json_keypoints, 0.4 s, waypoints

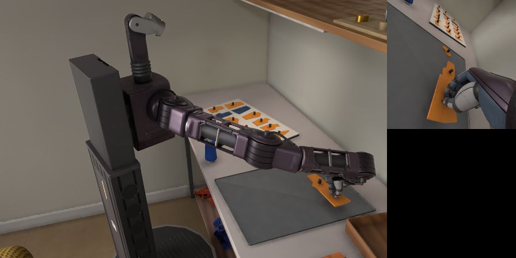R 425 -526 56, 1 0 -100, 56 83 0, 4, tips 13 31 104, 20 49 105, 5 48 105, -9 34 52, -18 33 47. Base. Camera -346 -1002 782, 43 76 -49, 84 -53 -8
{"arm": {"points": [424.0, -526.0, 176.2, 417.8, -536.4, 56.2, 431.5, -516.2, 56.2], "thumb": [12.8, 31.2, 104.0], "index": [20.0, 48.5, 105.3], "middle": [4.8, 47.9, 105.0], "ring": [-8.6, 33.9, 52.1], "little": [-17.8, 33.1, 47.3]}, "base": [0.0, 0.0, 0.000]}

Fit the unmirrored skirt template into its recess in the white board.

{"arm": {"points": [424.2, -526.6, 184.4, 419.1, -534.9, 64.4, 430.4, -518.4, 64.5], "thumb": [13.3, 36.0, 102.5], "index": [19.7, 46.1, 104.8], "middle": [4.6, 45.2, 103.3], "ring": [-8.6, 33.9, 50.6], "little": [-17.8, 33.1, 45.3]}}
